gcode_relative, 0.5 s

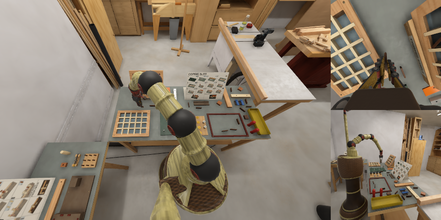R 681 293 945, 1 0 -100, 82 -57 1, 7. Base. Camera 47 180 1887, 48 -11 -87, -22 -98 0

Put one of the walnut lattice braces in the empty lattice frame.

G91 G1 X-59.2 Y90.6 Z6.9 A0.3 B0.4 C-8.4 S0.0
